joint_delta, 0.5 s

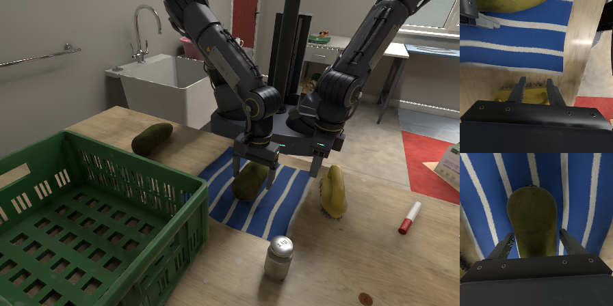R joints -14 52 25 96 -46 57 74, 433 23 28, 0 -1 -100, -16 -99 0, 89. L joints -11 20 -2 121 -27 45 -70, 370 181 66, 0 0 -100, -99 16 0, 40. Torso joints 535. Base. Camera 975 124 480, -79 -25 -56, -33 94 4

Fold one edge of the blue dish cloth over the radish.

R496465517489530542481500 B500500500
